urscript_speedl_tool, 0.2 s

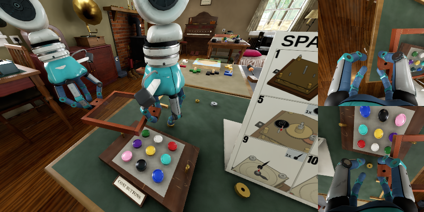R 15 178 202, 8 100 3, -47 1 88, 43, tips 0 -27 123, 29 0 124, 0 29 124, -27 0 123. L -217 188 269, 21 98 -1, 86 -18 48, 39, tips 0 30 123, 22 0 121, 0 -22 121, -30 0 123. Base. Head -10 37. Camera 270, 0 61 80, 100 0 0

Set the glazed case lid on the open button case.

speedl(in_tool([-0.003, -0.004, -0.002, 0.00, 0.00, 0.00]), a=5) # right
rq_move(198) # right
set_thumb([0.000, 0.000, 0.000]) # right
set_index([-0.005, 0.000, -0.005]) # right
set_middle([0.000, -0.005, 0.000]) # right
set_ring([0.000, 0.000, 0.000]) # right
speedl(in_tool([-0.006, 0.001, 0.000, 0.00, 0.00, 0.00]), a=5) # left
rq_move(211) # left
set_thumb([0.000, 0.000, 0.000]) # left
set_index([0.000, 0.000, 0.000]) # left
set_middle([0.000, 0.000, 0.000]) # left
set_ring([0.000, 0.000, 0.000]) # left
set_base([-0.210, 0.023, -0.33])
set_head([0.00, 0.00])
